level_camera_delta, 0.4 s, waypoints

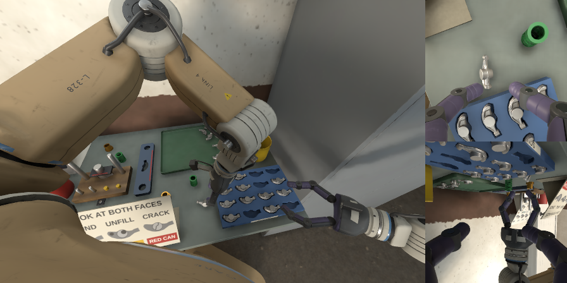R 206 401 170, -84 28 47, -50 -3 -87, 60, tips 0 -39 146, 0 38 147. L -9 461 211, -26 96 3, 11 0 99, 30, tips 0 23 146, 0 -23 147. Base. Head 25 47. Camera 1347, 0 73 68, 100 0 0

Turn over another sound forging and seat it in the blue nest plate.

R508498500509500509499t500500500i500501500 L503514482501500505500t500500501i500500500 B500500500 E499500
